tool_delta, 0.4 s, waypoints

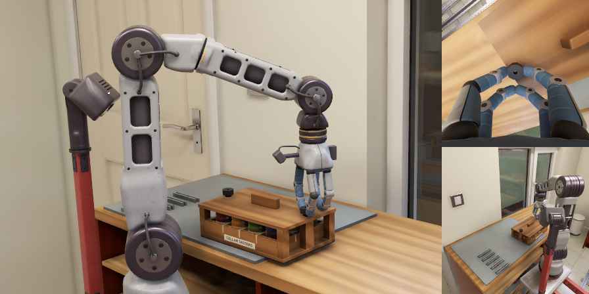R 184 489 1523, 0 100 0, -26 0 96, 21, tips 18 -18 146, 18 19 146, -18 6 142, -18 -6 142. Base. Camera 601, -1 22 98, 100 5 0

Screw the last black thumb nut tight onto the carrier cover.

R508485500500499604485t500516493i500475490m500491496r500510495 B500500500
